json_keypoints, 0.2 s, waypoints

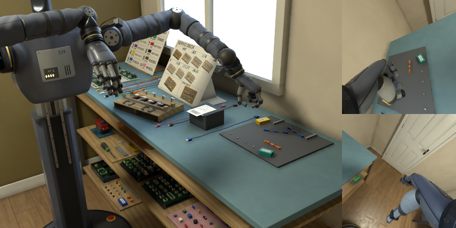R 436 73 1168, 0 0 -100, 100 0 0, 96, tips 15 -12 123, 21 106 124, 4 106 125, -13 107 122, -28 104 102. L 448 646 946, -1 0 -100, -87 -49 1, 8, tips 17 -31 107, 18 -64 108, 6 -43 74, -10 -41 66, -21 -39 60. Base. Camera 1492 -347 1544, -79 47 -40, 53 85 -5
{"right": {"points": [436.0, 73.3, 1287.5, 377.7, 73.3, 1167.6, 493.7, 73.3, 1167.4], "thumb": [14.9, -12.1, 123.1], "index": [21.1, 105.7, 124.2], "middle": [3.9, 106.3, 125.3], "ring": [-12.6, 106.7, 121.6], "little": [-28.2, 104.4, 102.2]}, "left": {"points": [449.0, 646.6, 1065.5, 435.7, 639.7, 945.7, 459.7, 653.2, 945.4], "thumb": [17.4, -30.9, 106.8], "index": [17.6, -63.7, 107.8], "middle": [6.5, -43.3, 73.9], "ring": [-9.9, -40.6, 66.3], "little": [-21.4, -39.0, 59.7]}, "base": [0.0, 0.0, 0.000]}

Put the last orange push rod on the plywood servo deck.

{"right": {"points": [434.9, 73.2, 1287.9, 376.8, 73.2, 1167.9, 492.8, 73.2, 1167.9], "thumb": [14.9, -12.0, 123.1]}, "left": {"points": [448.1, 646.5, 1066.0, 435.0, 639.6, 946.1, 458.9, 653.1, 945.8], "thumb": [17.5, -30.7, 106.4], "index": [17.2, -63.4, 107.9], "middle": [6.4, -43.5, 73.8], "ring": [-10.0, -40.5, 65.9], "little": [-20.7, -39.4, 59.7]}, "base": [39.0, 0.0, 0.000]}
